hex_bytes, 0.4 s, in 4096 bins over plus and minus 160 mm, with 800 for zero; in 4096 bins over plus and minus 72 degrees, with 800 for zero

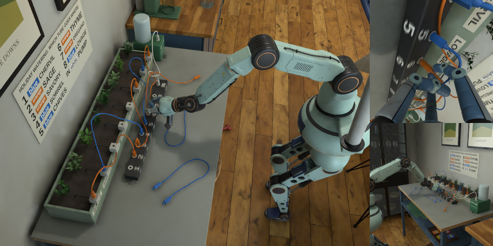R -158 1184 1057, -82 49 31, -47 -87 13, 20, tips 0 27 107, 11 6 146, -12 7 146. Base. Camera 2072, 0 77 64, 100 -1 0

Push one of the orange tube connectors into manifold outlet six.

800800800800800800FFF80080080079E7D27C685E7D47C4800800800
